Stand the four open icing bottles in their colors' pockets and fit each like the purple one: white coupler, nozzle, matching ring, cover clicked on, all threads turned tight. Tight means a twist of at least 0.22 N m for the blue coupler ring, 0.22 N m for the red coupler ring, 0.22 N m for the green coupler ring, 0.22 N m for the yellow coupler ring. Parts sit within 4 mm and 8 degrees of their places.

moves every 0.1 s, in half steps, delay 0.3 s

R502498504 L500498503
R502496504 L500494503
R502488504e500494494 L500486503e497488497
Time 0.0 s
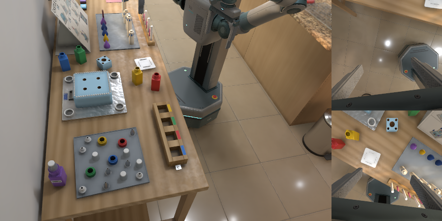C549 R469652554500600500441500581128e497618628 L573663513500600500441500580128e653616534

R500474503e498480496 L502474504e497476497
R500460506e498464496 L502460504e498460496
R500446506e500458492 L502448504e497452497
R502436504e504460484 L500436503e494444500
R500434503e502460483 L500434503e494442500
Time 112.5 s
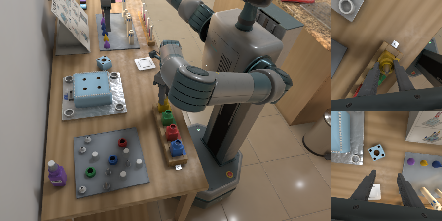C549 R439676541500600500480500598056e485632608 L513703446500600500562500578036e524606367

L504498501503640500500e495536487
L503498500503640500500
L503498500503638500500
L503498500500638500500
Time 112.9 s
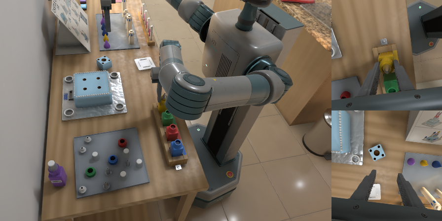C549 R439676541500600500480500598056e485632608 L513703446500600499600500509036e522612366

L504498501500640500500e494528495
L503500500500642500500
L503500500500642500500
L501500499500642500500
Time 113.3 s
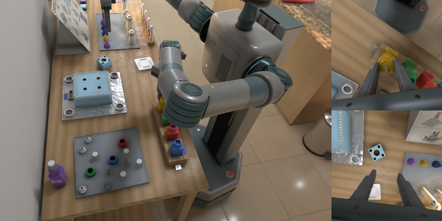C549 R439676541500600500480500598056e485632608 L513703446500600500576500435037e522618364

L500500500500640500500e494526497
L501500501500640500500
L503500503500634500500
L504500501500596500500
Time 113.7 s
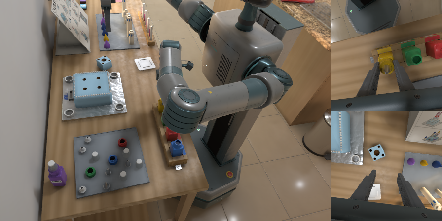C549 R439676541500600500480500598056e485632608 L513703446500600500504500400037e521622363

hold
hold
hold
hold
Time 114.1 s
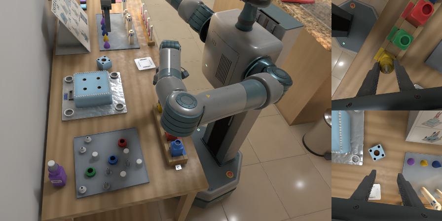C549 R439676541500600500480500598056e485632608 L513703446500600500441500419037e520626363

L504498501500502500511
L504496501
hold
hold
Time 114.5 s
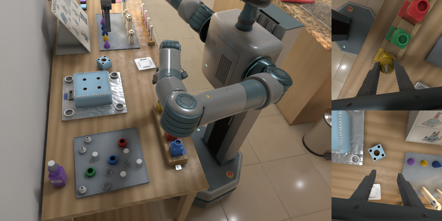C549 R439676541500600500480500598056e485632608 L513703446500600499438500422037e520626363

hold
L501494499
L501474499
L501448496
L498424485501496501500e526448483
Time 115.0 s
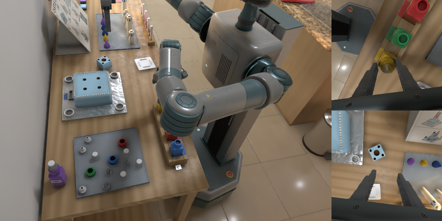C549 R439676541500600500480500598056e485632608 L513703446500600499437500422048e520626363

L493414466501490501500
L482434434500484500500
L472464403500480500500
L464488383500480500500
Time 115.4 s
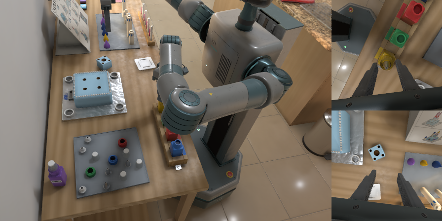C549 R439676541500600500480500598056e485632608 L513696446500600499437500422048e522622362

L462496376500478500500
L464498374500478500500e573518423
L462498376500478500500
L462502376500478500500
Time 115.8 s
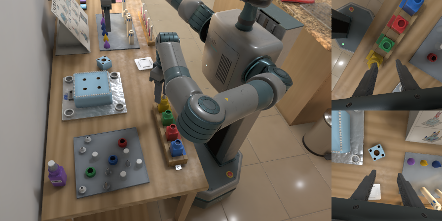C549 R439676541500600500480500598056e485632608 L508688432500600500446500416048e532618350

L464504374499478501497
L464512374497478500500
L464518377497478500500e555522458
L464534383497480500500
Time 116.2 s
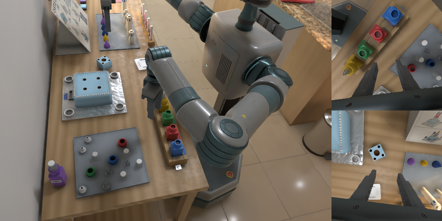C549 R439676541500600500480500598056e485632608 L501688411500600501457501410048e544622338

L466550390499480501500
L474574408499478501500
L480590427499478501500
L490590455499482501500
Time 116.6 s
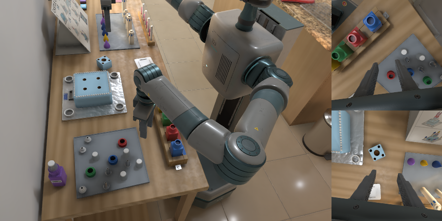C549 R439676541500600500480500598056e485632608 L495691390501600500469501405045e554626330

L496574478499486501500e504540493
L500546492e499520499
hold
hold
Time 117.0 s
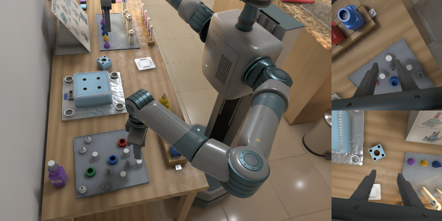C549 R439676541500600500480500598056e485632608 L490704377501600500481501402045e558635326

hold
hold
L503522503
L504544504
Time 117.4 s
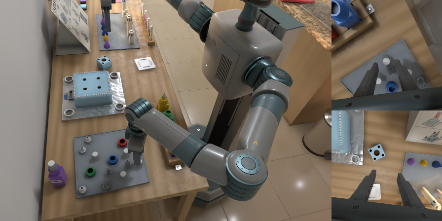C549 R439676541500600500480500598056e485632608 L490710376501600500484500401045e558638326

L504562504
L504562501
L503552500
L504540498
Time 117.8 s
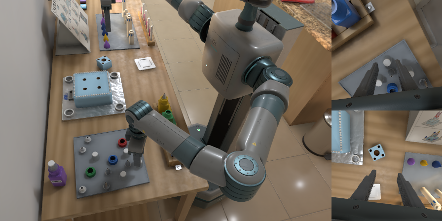C549 R439676541500600500480500598056e485632608 L490716376501600500484500401045e558641326

L504524498
hold
hold
L503498500500500500460
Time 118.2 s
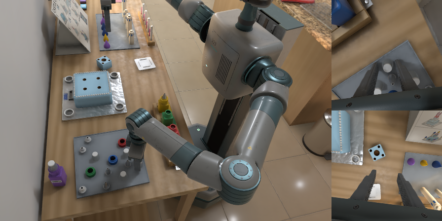C549 R439676541500600500480500598056e485632608 L490724376501600500484500401045e558646326

L501498499500500500460
L501498499500500500469
hold
hold
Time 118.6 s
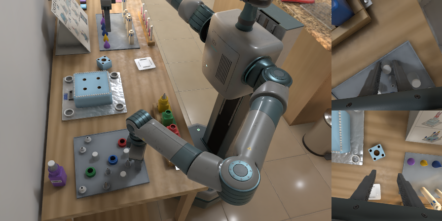C549 R439676541500600500480500598056e485632608 L490725376501600500484500401029e558646326

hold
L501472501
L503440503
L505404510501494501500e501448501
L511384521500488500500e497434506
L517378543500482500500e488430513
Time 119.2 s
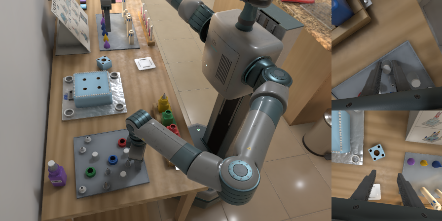C549 R439676541500600500480500598056e485632608 L490724376501600500484500401028e557645326

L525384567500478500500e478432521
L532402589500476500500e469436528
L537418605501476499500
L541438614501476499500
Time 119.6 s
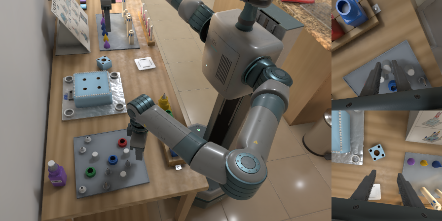C549 R439676541500600500480500598056e485632608 L491706380500600500489500401029e558635326

L543452621501476499500
L545466628501476499500
L546476630501476499500e433458564
L546484633501476499500e429456574
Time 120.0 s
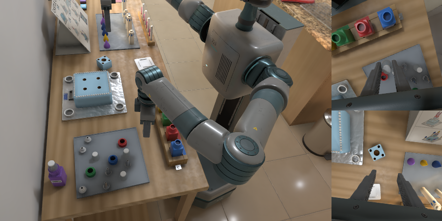C549 R439676541500600500480500598056e485632608 L496691396500600500504500400028e552625332

L548488631500476500500
L546494633500476500500
L545496628501476501500
L538500609503480500500
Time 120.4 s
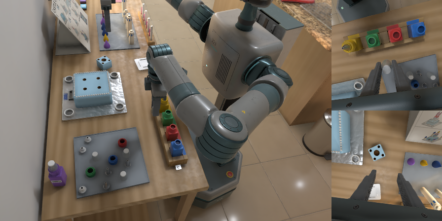C549 R439676541500600500480500598056e485632608 L504687418500600500518500402028e541617342

L532500584503484500500
L520498549
L512498522
hold
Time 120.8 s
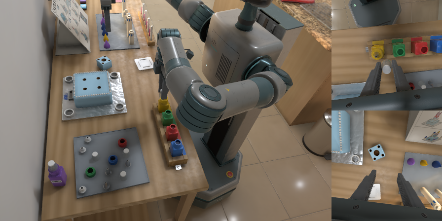C549 R439676541500600500480500598056e485632608 L511686440500600499531499405028e529611358

hold
hold
hold
hold
